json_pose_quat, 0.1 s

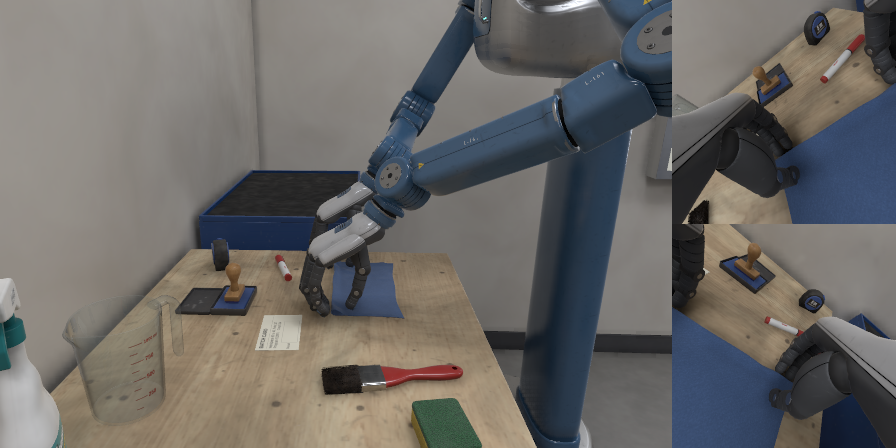R 519 217 22, -2 1 -100, 100 3 -2, 28, tips 21 42 177, 30 92 179, 6 92 178, -18 92 173, -39 95 155. L 513 439 21, -1 0 -100, -100 -3 1, 31, tips 22 -40 176, 30 -93 178, 6 -91 178, -18 -92 173, -39 -95 155. Camera 465 1321 462, 5 -95 -30, -100 -6 0
{"right": {"position": [0.519, 0.217, 0.022], "rotation": [0.012, -0.697, -0.717, 0.003], "gripper": 0.028, "thumb": [0.021, 0.042, 0.177], "index": [0.030, 0.092, 0.179], "middle": [0.006, 0.092, 0.178], "ring": [-0.018, 0.092, 0.173], "little": [-0.039, 0.095, 0.155]}, "left": {"position": [0.513, 0.439, 0.021], "rotation": [0.003, 0.719, -0.695, -0.002], "gripper": 0.031, "thumb": [0.022, -0.040, 0.176], "index": [0.030, -0.093, 0.178], "middle": [0.006, -0.091, 0.178], "ring": [-0.018, -0.092, 0.173], "little": [-0.039, -0.095, 0.155]}}

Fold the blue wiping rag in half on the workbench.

{"right": {"position": [0.513, 0.216, 0.019], "rotation": [0.013, -0.696, -0.718, 0.007], "gripper": 0.019, "thumb": [0.021, 0.046, 0.177], "index": [0.030, 0.084, 0.178], "middle": [0.006, 0.087, 0.178], "ring": [-0.018, 0.086, 0.173], "little": [-0.039, 0.090, 0.155]}, "left": {"position": [0.507, 0.440, 0.018], "rotation": [0.004, 0.719, -0.695, -0.006], "gripper": 0.022, "thumb": [0.022, -0.044, 0.176], "index": [0.030, -0.087, 0.178], "middle": [0.006, -0.086, 0.178], "ring": [-0.018, -0.087, 0.173], "little": [-0.039, -0.089, 0.155]}}
